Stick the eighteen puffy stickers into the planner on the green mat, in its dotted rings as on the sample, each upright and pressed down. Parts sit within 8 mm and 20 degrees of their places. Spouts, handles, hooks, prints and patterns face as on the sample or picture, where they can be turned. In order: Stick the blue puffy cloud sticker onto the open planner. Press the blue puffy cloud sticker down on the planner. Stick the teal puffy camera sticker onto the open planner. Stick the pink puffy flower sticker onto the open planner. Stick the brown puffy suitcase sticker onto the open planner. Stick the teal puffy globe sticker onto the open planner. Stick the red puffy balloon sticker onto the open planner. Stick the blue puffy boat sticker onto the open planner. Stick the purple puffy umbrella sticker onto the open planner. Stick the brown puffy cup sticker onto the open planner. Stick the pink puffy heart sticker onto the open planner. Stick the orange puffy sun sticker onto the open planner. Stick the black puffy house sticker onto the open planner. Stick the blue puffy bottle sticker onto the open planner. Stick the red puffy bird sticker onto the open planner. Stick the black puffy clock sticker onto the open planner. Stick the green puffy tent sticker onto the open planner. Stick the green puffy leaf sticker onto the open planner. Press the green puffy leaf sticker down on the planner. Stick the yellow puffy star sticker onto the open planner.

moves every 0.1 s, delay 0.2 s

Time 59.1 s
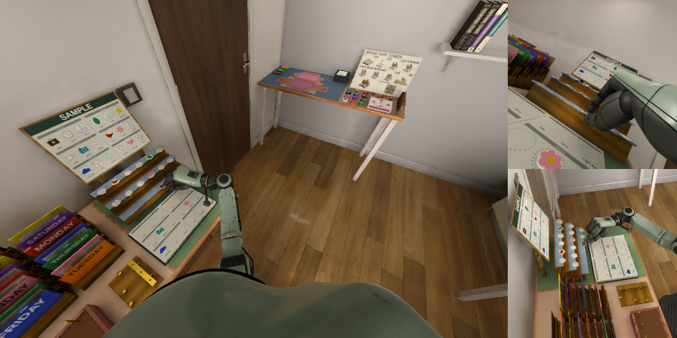C548 R408661367420559508442420515000t519544649i522569650m508552590r486548580e489658279

hold
hold
hold
R498500500
R496500500
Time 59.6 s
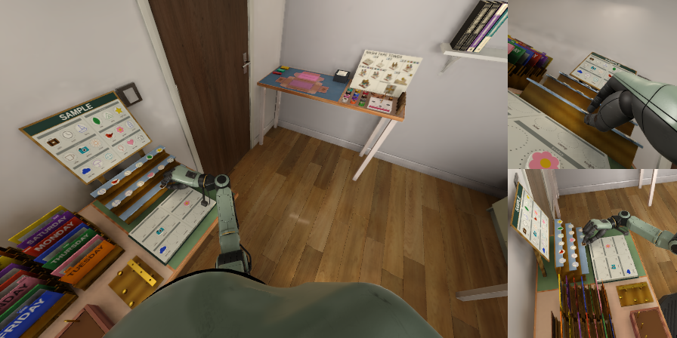C548 R404662370417556508445417514000t519544649i522569650m508552590r486548580e487656282

R496497500
R497494500
R498493500
R498494500
R499493500
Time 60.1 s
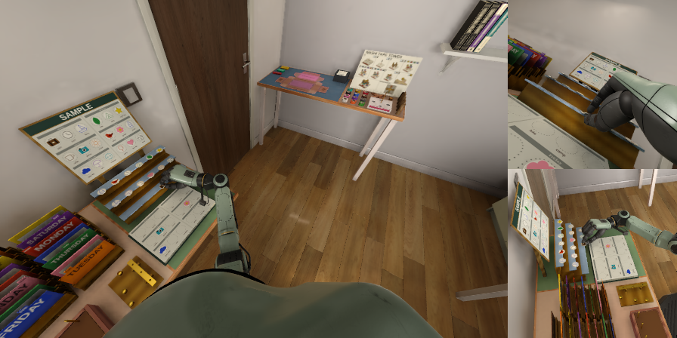C548 R403661370418556508445417514000t519542649i522569650m508552590r486548580e486656282

R500490498
R500486492500501498500t500504499
R498486483499502495500t500502499
R492489471498502492500
R486493461498503490500
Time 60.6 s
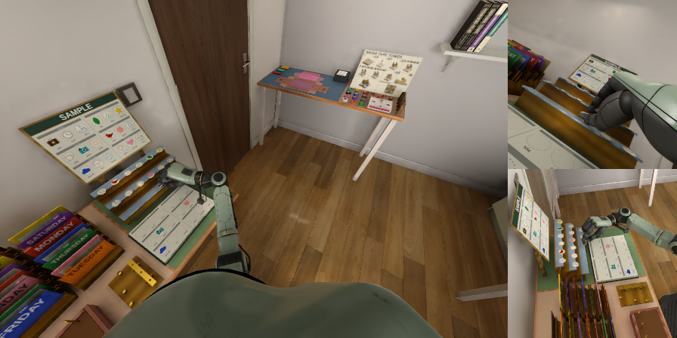C549 R402655367419558509444419515000t519544649i522569650m508552590r486548580e486657280

R481499455498504488500
R478504453498504487500
R475508453498503487500
R474511455498503488500t500499500
R475514456498504488500
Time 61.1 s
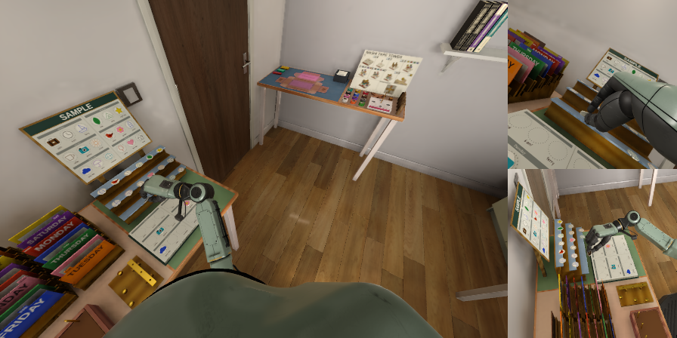C548 R394655345434575511428434522000t520545648i522569650m508552590r486548580e486662264

R476516458498504488500
R481515467498503490500t500499501
R487512477498502493500
R493508487499501496500
hold
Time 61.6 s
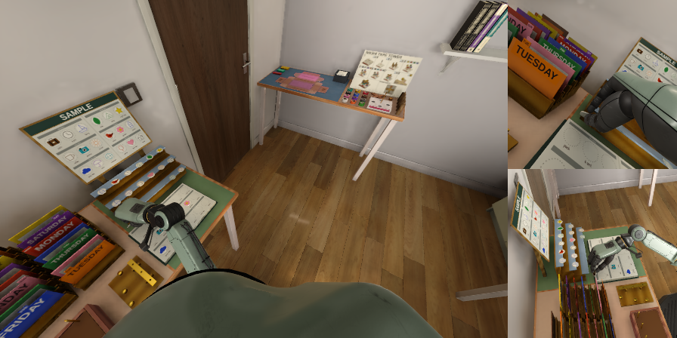C548 R382663324453587512418451530000t519543649i522569650m508552590r486548580e485665253

hold
hold
R506504500498499494500
R513508499497499487500
R514508499496500484500
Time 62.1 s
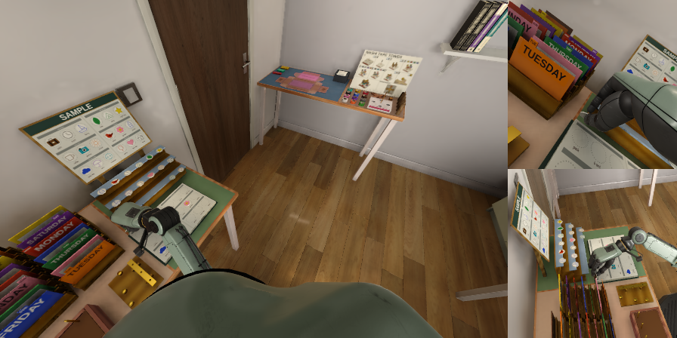C548 R381665321456589511416454530000t519543649i522569650m508552590r486548580e485665251

R512507498496500484500
R510505499496500483500
R509505499495500482500
R505505500496500484500t500500499
R501504500497500487500
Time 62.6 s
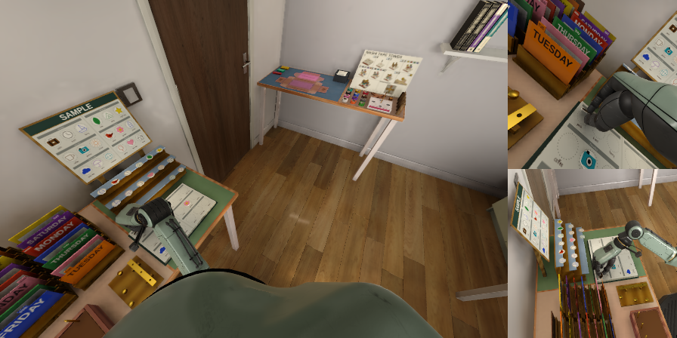C548 R389669320484599504407483533000t519543649i522569650m508552590r486548580e479663257

R500504500498500492500
R501504500499500496500i500501500
hold
hold
hold
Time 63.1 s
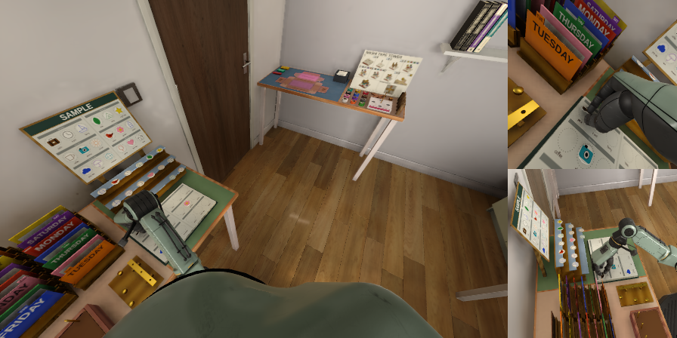C548 R390670320499600501406499533000t519543648i521569650m508552590r486548580e471660264

R502505500499500498500t500499500i500498499r500500499
R504504499499500497500t500498500i500500499
R504504499499500497500t500496501i499503500
R504504499t500494500i499506500
R504501498499500498500t500495500i499505500r500500501
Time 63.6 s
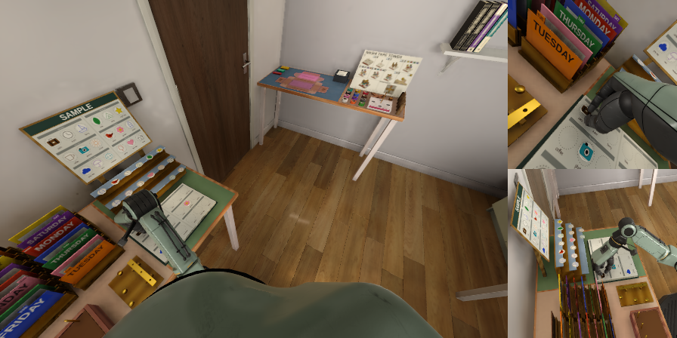C548 R391670320501600500406501533001t519541648i521571650m508553590r486548579e471660264

R505498498i499505500
R505498497
R505499497i500501500
R504502498i500499500
R502504500
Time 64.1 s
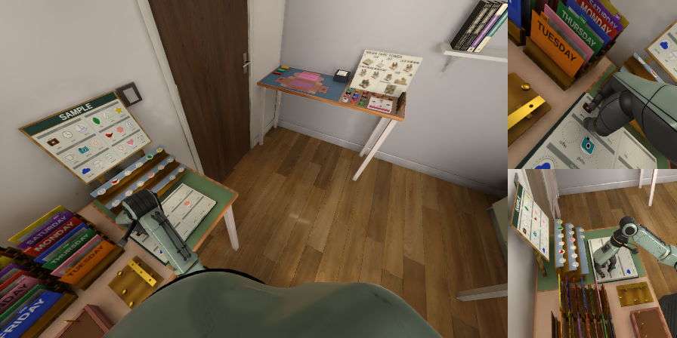C548 R394669318504600499406504533010t519536648i521577650m508553590r486548580e471660264

R500505500
R500507500
hold
hold
R500498500501499504500t500501500
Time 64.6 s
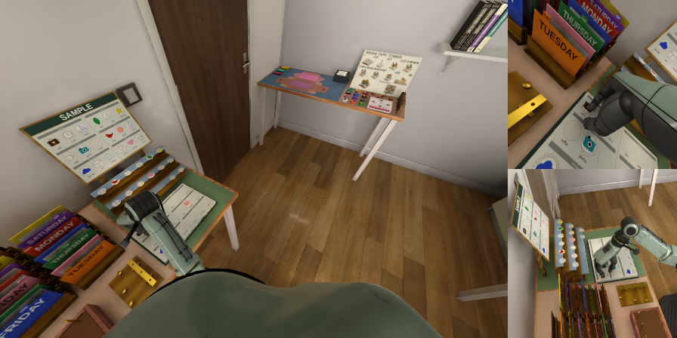C548 R394670318502600499406503533009t519536648i521575650m508553590r486548580e472660263

R502491503501499509500t500504500i500497500
R507486515502498513500
R515486528503498515500t500504500i500496500
R520490535503498516500t500504500i500496500
R521493538503498517500
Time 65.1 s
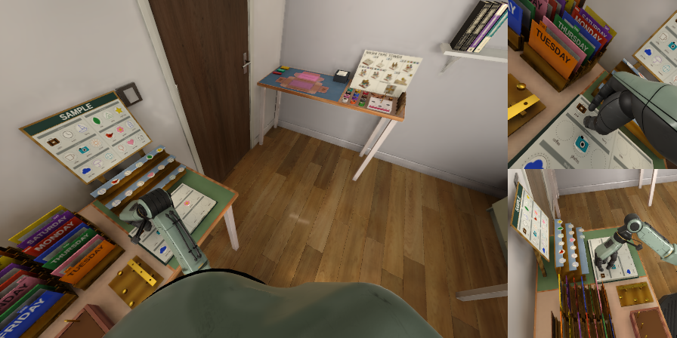C548 R396665323487599502406488531004t519539648i521573650m508553590r486548580e476662262

R520494539503498517500t501500500i500499500m500500499r500500499
R520495539503498517500t501500500m500500498r500500498
R520497539503498517500t500501500i500499500m499500500r500500499
R520498540503498517500t499500500i500499500m499500500
R518498540503498517500m500500499
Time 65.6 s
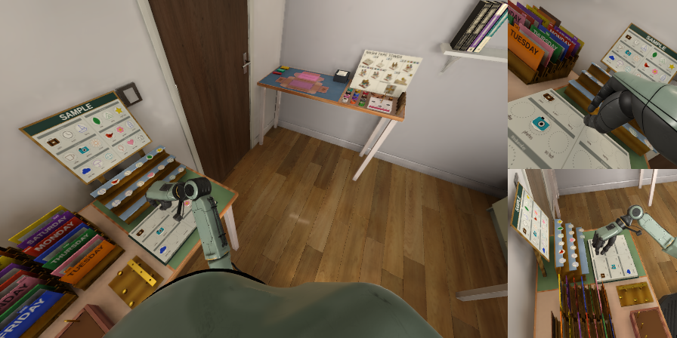C548 R406661344456590506414457525000t520542648i521570650m508553589r486548579e485662266

R516499540503498517500t500501500m500500501r500500501
R514500541503498516500t500501500m501500500
R511502540503498516500r500500499
R505503537503498515500m500500499
R499505532503499513500i500499500m500500498
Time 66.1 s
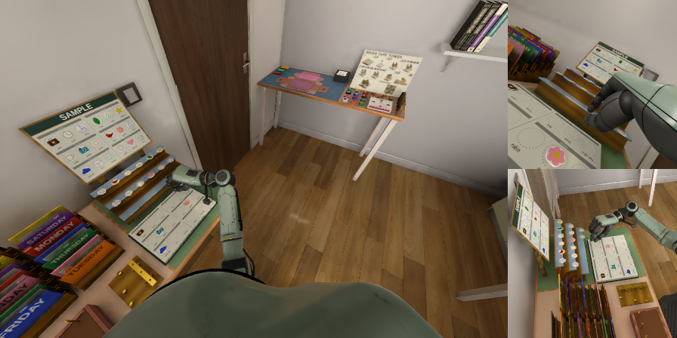C548 R414660366430571507431430518000t520543648i522569650m508553589r486548580e489659277

R494506526502500509500
R491508519501500506500i500500501m500500501r500500502
R493505511i500501500m500500502
Rr500500501
hold
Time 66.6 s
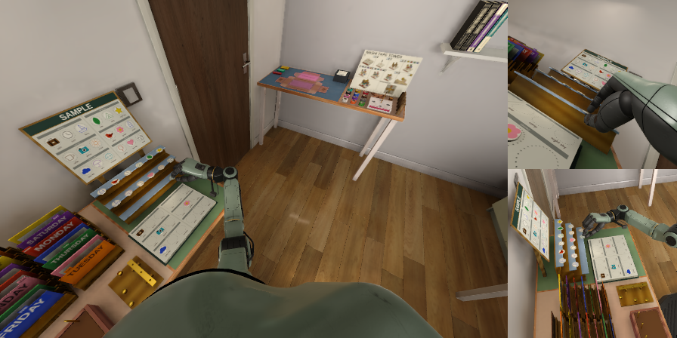C548 R411662381417556508446417514000t519543648i522569651m508553588r486548579e489651292

R500500499
hold
R498500500
R496500500
R496497500
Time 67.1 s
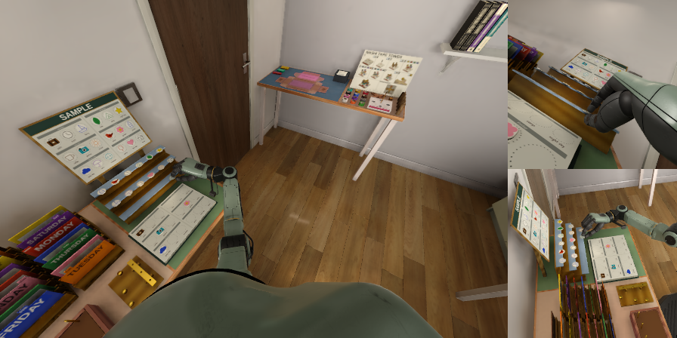C548 R411662382418556508445417514000t519543648i522569650m508553589r486548580e488650293

R497494500
R498493500
R499495500t500501500
R499493500t500503500
R500490499
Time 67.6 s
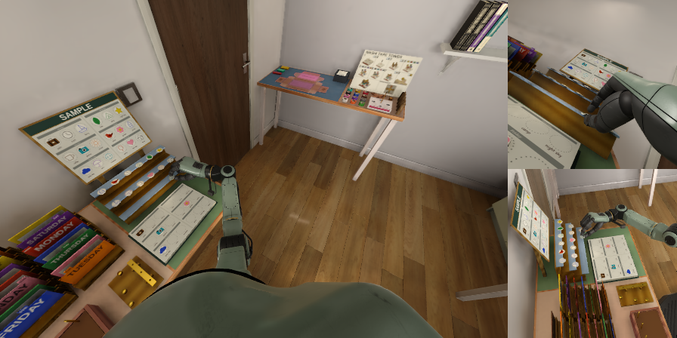C548 R409660382418556508445418515001t519541649i522569650m508553589r486548580e488650293

R503487493500500499500t501506499
R506487487499501496500t500505499
R508490477499502494500t500503499
R509491470499502493500
R509495463498502492500
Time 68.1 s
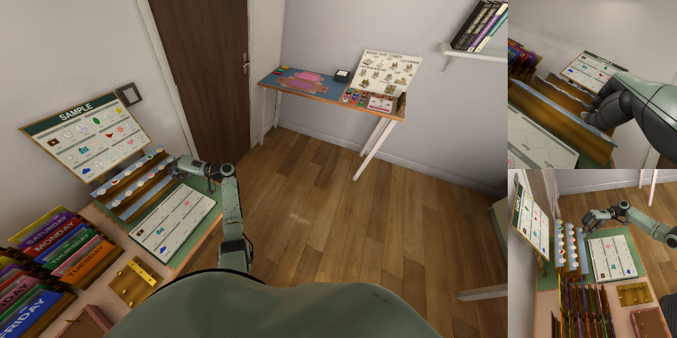C548 R411655378420560509442420516000t520545649i522569650m508553589r486548580e488652289

R508499458498503490500t500499500
R507503454498503489500
R507506453498502490500t500498500
R506509453498502490500
R505511454498503489500t500498500
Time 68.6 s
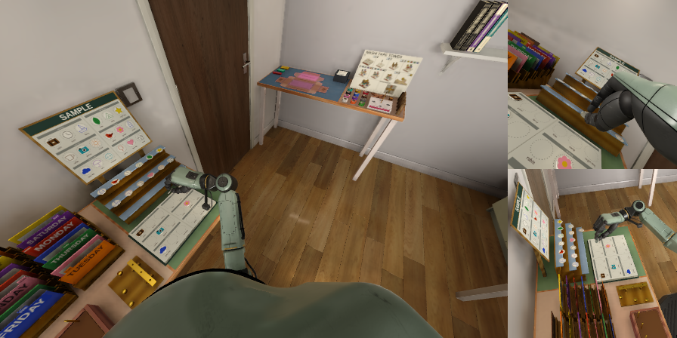C548 R416654355433573511430432522000t520546648i522569650m508553589r486548580e491661270

R505512456498503489500
R504514456498502490500t500499501
R504514462498502491500t500499501
R503512472498502493500
R502508483499501496500
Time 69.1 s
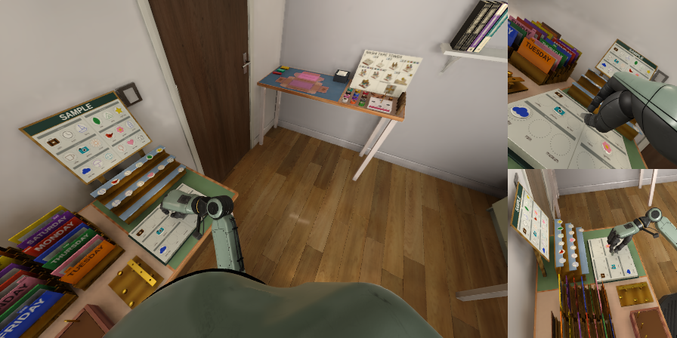C548 R420662331449585512419448528000t519543649i522569650m508553589r486548580e494666247

hold
R500501499t500501500
hold
hold
hold
R506504499498499493500
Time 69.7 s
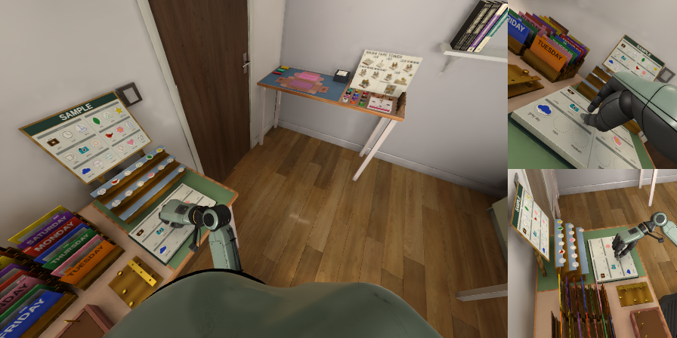C548 R421665324454588512417453530000t519543649i522569650m508553589r486548580e496666239

R512508499496499486500t500500499
R514508499496500484500
R513507499496500484500
R510505499496500484500
R508504499496500483500
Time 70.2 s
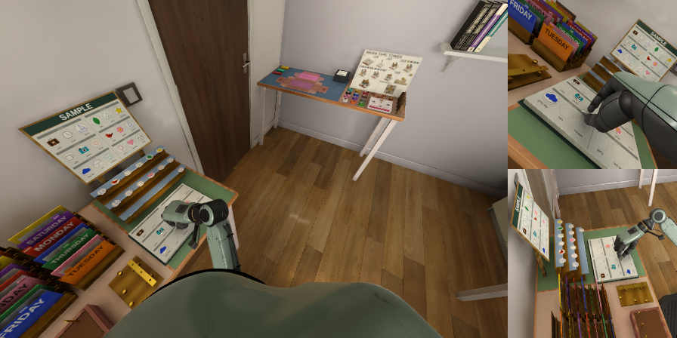C548 R427668323472596507410471532000t520544648i522569650m508553589r486548580e495666243

R505504500496500484500
R501504501496500486500
Rm500500499r500500499
R501504500499500497500m500500498r500500498
hold
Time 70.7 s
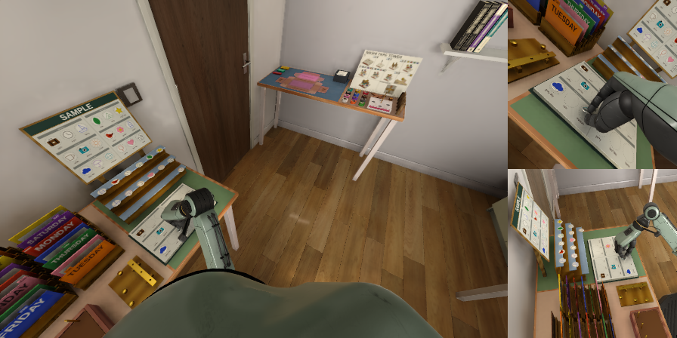C548 R430670323498600501406498533000t519544648i522569650m508553589r486548580e489665254

hold
R502504499499500498500i500499500
R504504499499500497500t500498500i500501500
R504504499499500497500t500495501i499503500m500500501r500500501
R504504498t500493501i499505500m500500502r500500502
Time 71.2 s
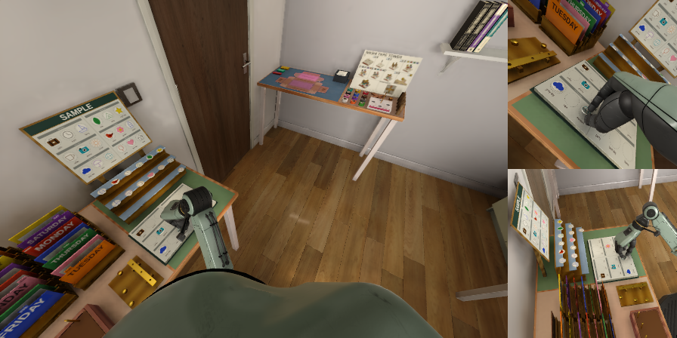C548 R431670323500600500406500533000t519543648i521571650m508553588r487548578e489665256

R505501498499500498500
R506499498t500497500i500503500
R505498497i500501499
R505499497
R503502498
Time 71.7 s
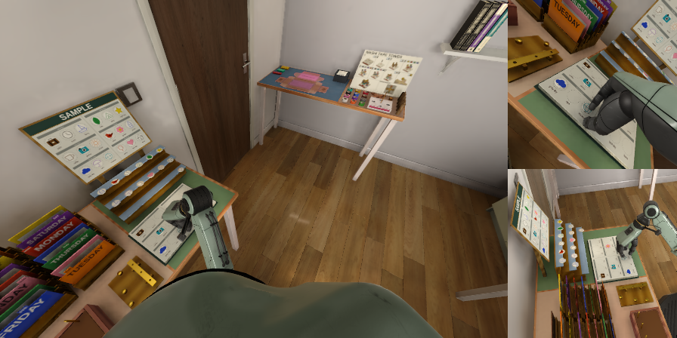C548 R434669322503600499406504533009t519536649i521576650m508553590r486548580e488664256

R501505499i500500501
R500506500
R500507500
hold
hold
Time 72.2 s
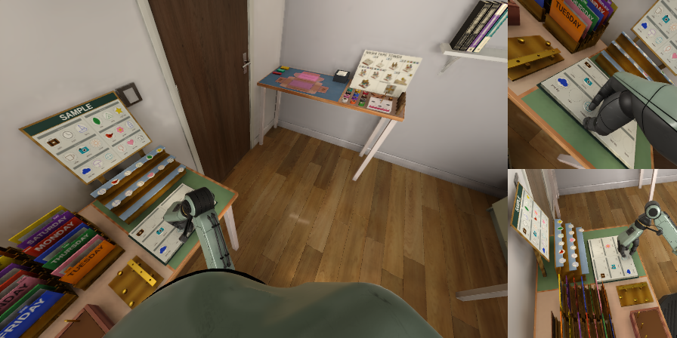C548 R434670322503600499406503533009t519536649i521575650m508553590r486548580e489665255

R501499500501501503500t500502500i500499500
R500491504503502508500t500503500i500499500
R497485520505503512500m500500499r500500499
R496485537505503514500i500499500
R495488547505504515500t500502500m500499500r500500501
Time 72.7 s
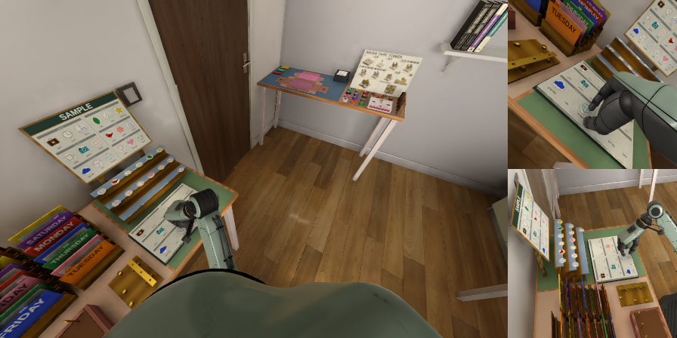C548 R434667323494600503407493535006t519538649i521574650m508553589r486548580e491665253

R494491551506504516500m500500501r500500501
R494493552507504516500i500499500m499500500r500500499
R494494552507505516500t500501500m500500501r500500499
R494496552507505517500t500502500m500500499
R493498552507505517500i500499500
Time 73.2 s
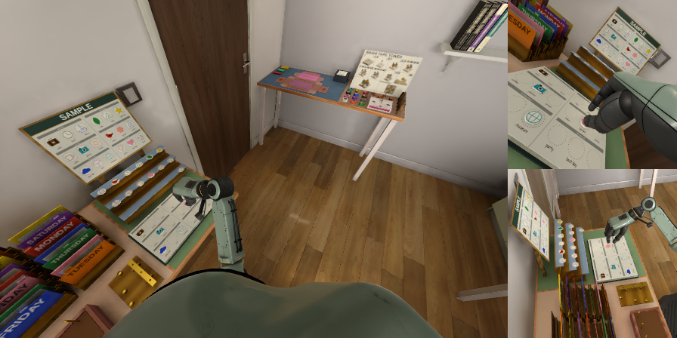C548 R430661350466593514415464539003t520541649i521573650m508553589r486548579e491663262

R491499552507505516500m499500500r500500501
R489500550507504516500t500499500i500498500m500500501
R488502545506504515500t500499500
R488505539506504513500i500499500
R488507529505504509500
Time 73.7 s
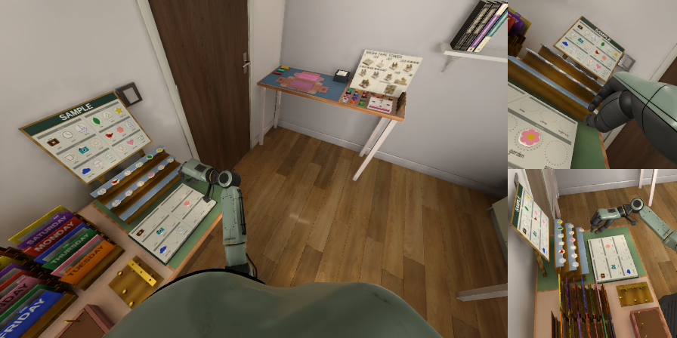C548 R424660379441577527434436539001t520542649i521571650m508552589r486548580e491660273

R488507520503503506500
R489505511
R491501506
R495500502
hold
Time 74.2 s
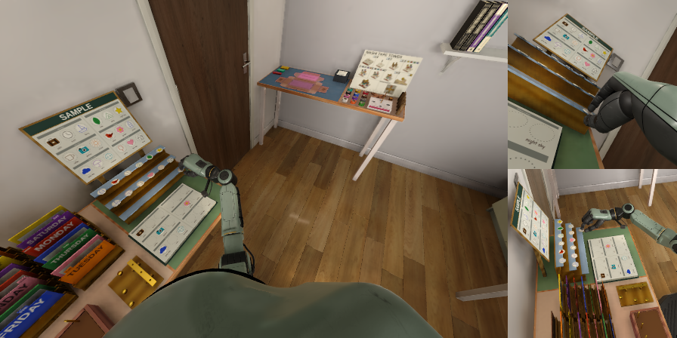C548 R418662391434567533444426538001t520541649i521571650m508553590r486548580e489657281

hold
hold
Rt500504500i501497500
R500499500t500505500i501495500
R499497500t500505500
R499494500t500507499i500495500
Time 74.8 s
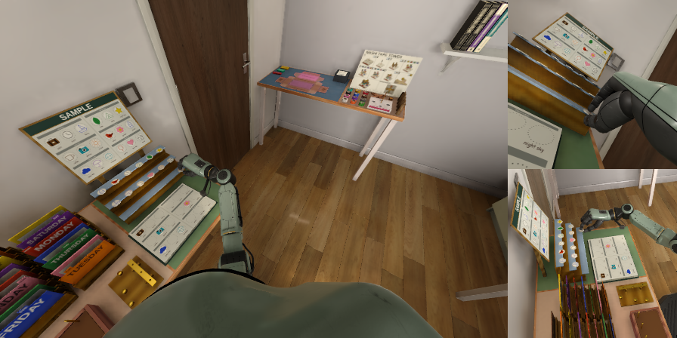C548 R417662392434567533444426538000t520542649i522570650m508553590r486548580e489656281

R499491501t500503499
R500488500t500505498i500497498m500500499r500500499
R503486494499500499500t500508497i501493497m500499496r500500496
R506487487499500498500t501510497i502492497
R509489475498500496500t501508497m500500496r500500496
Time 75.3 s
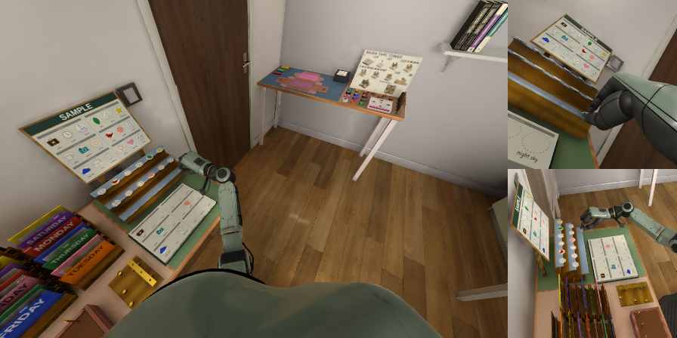C548 R417658392434567533444426538000t520546649i522564650m508553590r486548580e489656282

R510492465497500494500i501491497m500500496r500500497
R510496459497501493500t501508498m500500496r500500497
R509501456496501493500m500500496r500501497
R508505455496500494500m500500496r500501497
R507508456496500493500m500500496r500501497
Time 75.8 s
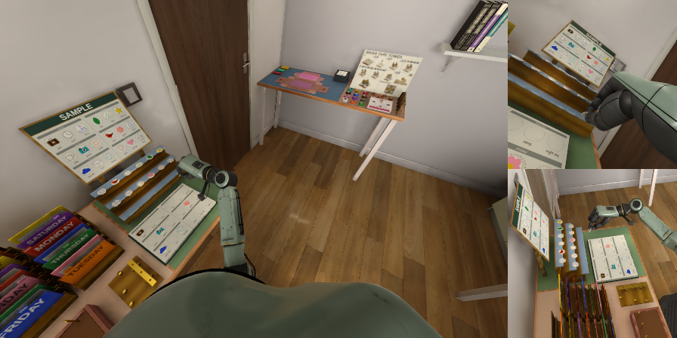C548 R422653377441574531438433541000t519548648i522564650m508552583r487548574e491661271

R506511456496500493500t501508497m500500497r500501497
R506512456496500493500
R505514458496500493500m500501498r500501498
R505515461496500493500
R504514469496500495500
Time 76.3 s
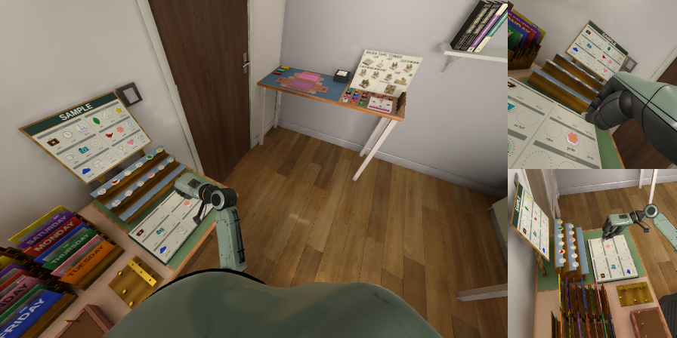C548 R426658352451583527431444547000t519548648i522564650m508552578r486550569e493665251

R503511478497499496500
R502506488
hold
hold
hold
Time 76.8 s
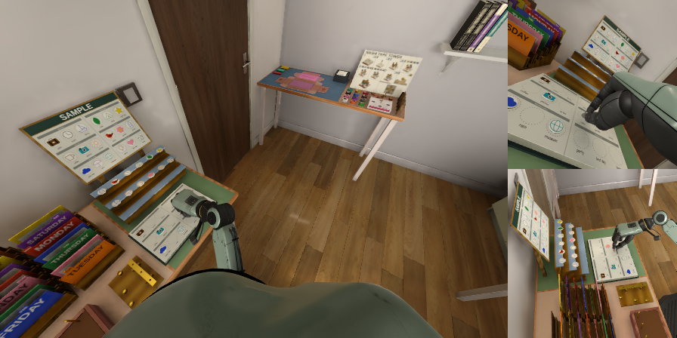C548 R429664337459588523427453549000t519548648i522564650m508553576r486551568e496666239

R506505498497500494500t501504499i501496499
R511509496493500488500t500499500i500499500
R512507495492500486500i500501500
R512506495492500485500t500499500
R510506496492500485500t500499500i500502500
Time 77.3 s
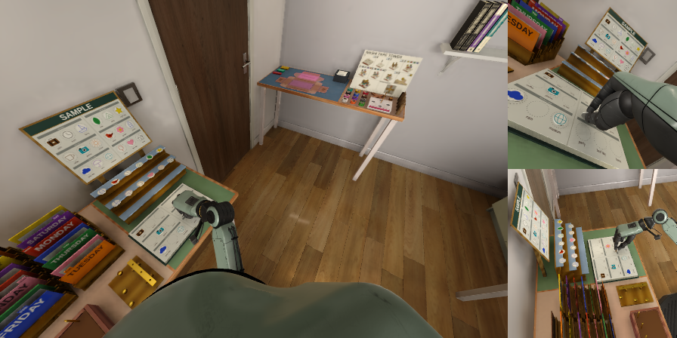C548 R431667336466592518423462551000t519548648i522565650m508553576r486551568e495666241

R508505497492500484500
R504504499492500485500
R501504500493500488500i499501500
R500503500496500493500
hold
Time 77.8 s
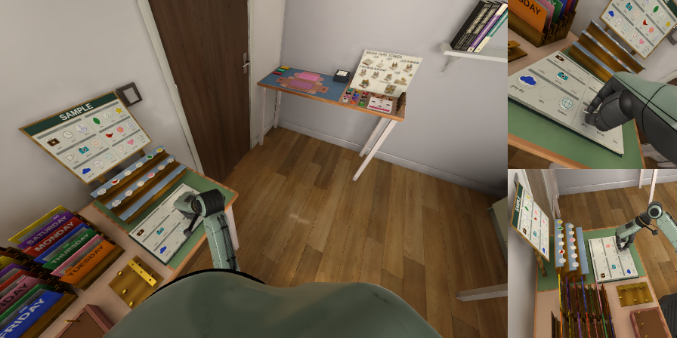C548 R437670334494600504417492555000t519545648i522567650m508553576r486551568e491665253

R501504500499500499500i500500499
Rt501499499
R501504500i500500499
R502504499499500499500t500495500i499505500m500500502r500499502
R503504498499500498500t500489500i498510500m500500505r500499506
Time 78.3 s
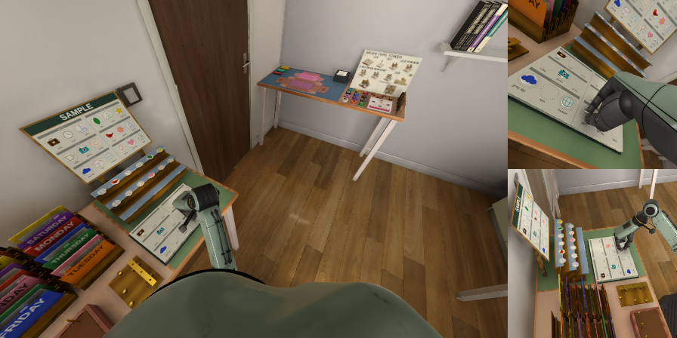C548 R437670334499600500417499555000t519545648i522568650m508553576r486551568e489664257

R503503498499500498500t500487500i498511500m500499505r500497508
R502503498499500498500t500494501i498511501m500499508r500499507
R501503499t500500501i498509502m500500505r500499506
R502502500499500499500m500501505
R503499499m500500503r500500502
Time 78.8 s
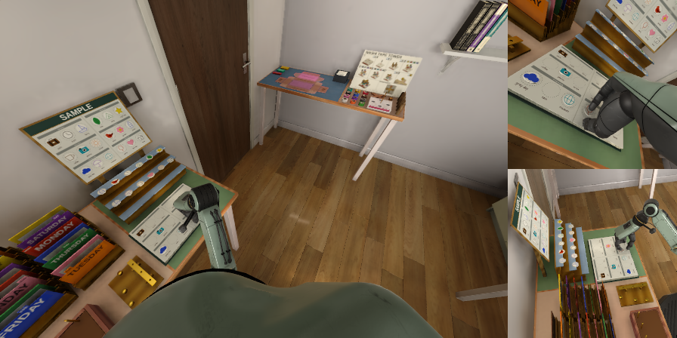C548 R438670333502600499417502555011t520534648i521575648m508552582r487548576e489664257

R504496499i499506502m500500503
R505497499m500500502
R506499499i500497500
R504502499i501494499m499500501
R501505499
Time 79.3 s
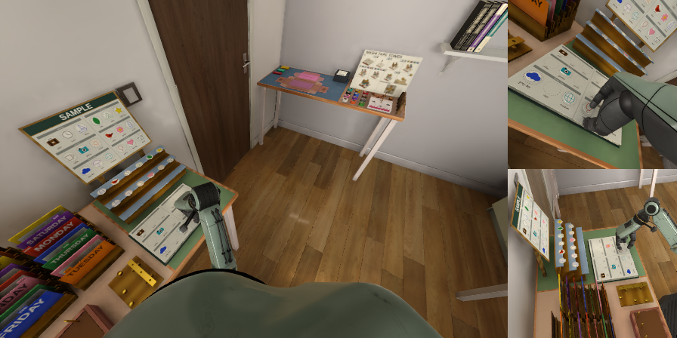C549 R441669332503600498417503555013t520536649i520583651m508552588r486548579e489664257

R500506500m500500501
R500507500i500498500
hold
hold
hold
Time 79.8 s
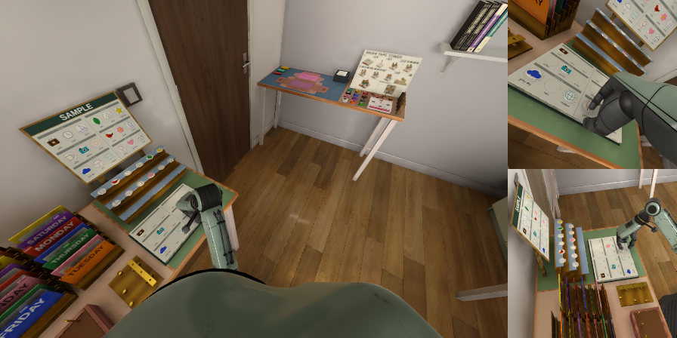C548 R441670332502600499417502555010t520536649i521577650m508552590r486548579e490665257

R501498499501499503500t500502500
R498490499504499507500t500505500i501497501
R486481501506500510500i501496500
R473476501506500511500t500501500i500497500
R464478502506499512500t500501499i500498499m500500499
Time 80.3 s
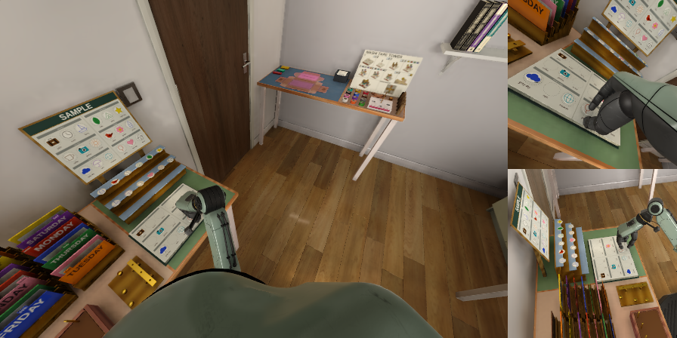C548 R440667332494600503416494555006t520539649i521575651m508552590r486548579e491665254

R460482503506499513500t500501500i500499500m499500500
R458485503507500514500t500501500i500499500m500500499
R457487502507500514500m500500499r500500499
R457489502507500514500i500499500
R457491502507500514500t500501500m500500501r500500501
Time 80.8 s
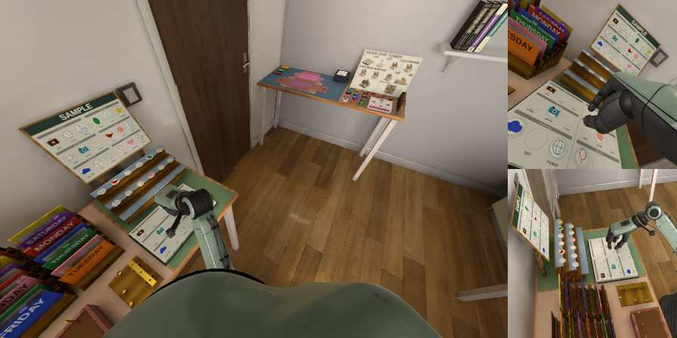C548 R418656334471595514420468552002t520541649i521572650m508552589r486548579e489665254

R456492502507500514500m499500500r500501500
R456494503507499514500i500499500m500500499r500500499
R455496503508499514500m500500501r500500501
R456498503508500513500r500500501
R460501502506500512500m500500501r500500501
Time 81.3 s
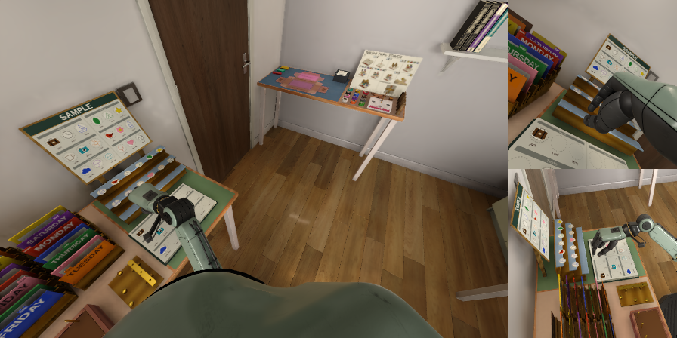C548 R393650336449582525431444545001t520542649i521571650m508552588r486549578e487665251

R465503502505500511500i500501500
R472506502505500509500
R478508502504500506500
R485505503
R490501504500500502500
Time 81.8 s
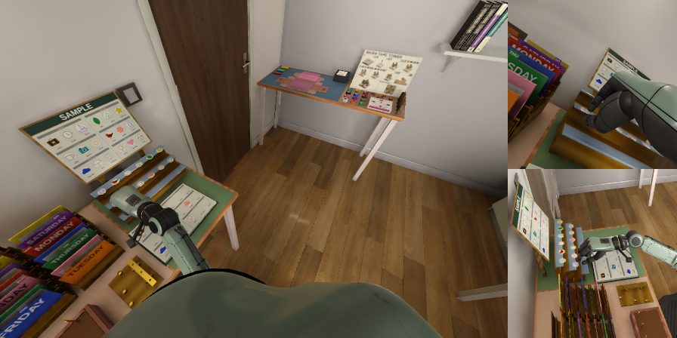C548 R373651337435569533443427538001t520542649i522571650m508552590r486548580e484665252

R495500503500500501500
hold
hold
Rt500502500i500499500
R500499500t499505500i500495500
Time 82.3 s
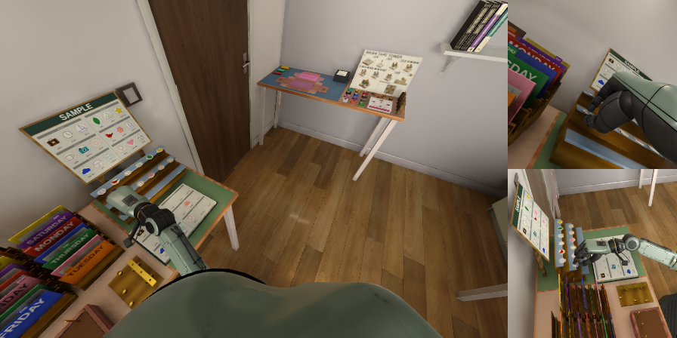C548 R369652339433567533444426538001t520541649i522571650m508552590r486548580e482664253

R500497500
R500495501t500501500i501495500
R499491501i501495500
R500488501t500504499i500498499
R505486499499500498500t500509498i500495498m500500497r500500498
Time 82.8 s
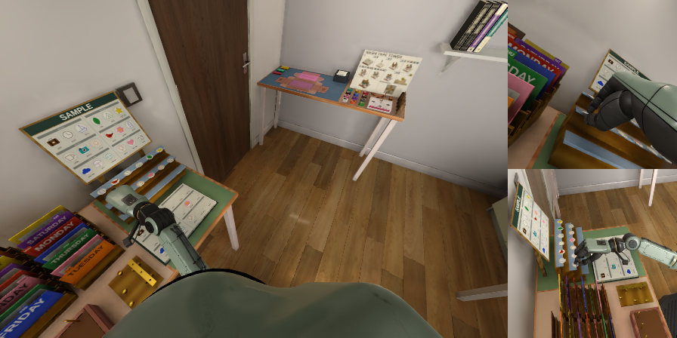C548 R369650339434567533444426538000t520543649i522566650m508552590r486548580e482664253

R513488498498501495500t501512497i501493497m500500496r500500496
R522495500496501493500t501509497
R530505502495501492500t501509497i502490496m500500496r500500496
R531516505495501490500m500500496r500500497
R528525507495501489500m500500496r500500497
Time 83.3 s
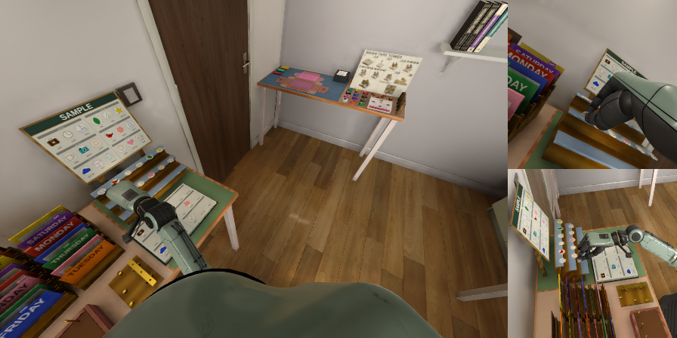C548 R377646339439573531439432541000t520547648i522564650m508552586r487548576e482664255

R524530507494501489500i501491497m500500496r500501497
R521531507494501490500m500500496r500501497
R516526505496501492500r500501497
R511519503497500494500m500500497r500501497
R505511501498500496500
